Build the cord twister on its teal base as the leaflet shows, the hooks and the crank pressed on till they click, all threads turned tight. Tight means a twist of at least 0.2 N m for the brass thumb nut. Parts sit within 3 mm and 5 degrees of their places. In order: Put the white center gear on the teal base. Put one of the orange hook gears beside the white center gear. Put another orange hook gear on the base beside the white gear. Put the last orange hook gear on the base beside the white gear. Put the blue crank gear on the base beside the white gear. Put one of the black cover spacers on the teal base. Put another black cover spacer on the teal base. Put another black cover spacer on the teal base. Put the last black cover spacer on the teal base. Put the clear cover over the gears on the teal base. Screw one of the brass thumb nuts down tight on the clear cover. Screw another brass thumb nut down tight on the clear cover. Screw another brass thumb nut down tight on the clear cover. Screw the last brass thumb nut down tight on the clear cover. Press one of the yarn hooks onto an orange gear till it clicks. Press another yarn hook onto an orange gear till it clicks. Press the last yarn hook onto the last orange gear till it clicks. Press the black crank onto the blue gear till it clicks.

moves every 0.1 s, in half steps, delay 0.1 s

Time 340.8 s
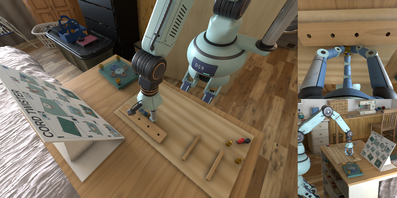C551 R505619328501600500472500596013t500484646i513509646m490506644e545491369

R507500508
R507500508
R508500506
R506500505
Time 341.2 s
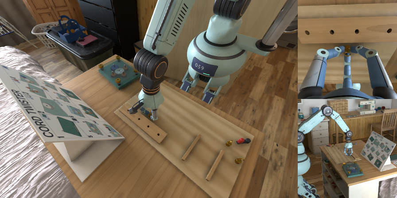C551 R507619329500600500472500596013t500484646i513509646m490506644e545490370

R505500504
Rt500502499i498496499
Rt500501500i499499500
Rt500499500i501501500m499501500
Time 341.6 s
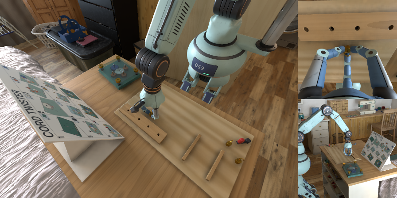C551 R508619330500600500472500596013t500484646i514509646m490506644e546489370

Rt500497500i502502500m497502500
Rt500497499i503501499
Rt500497500
Ri502500500m496502501
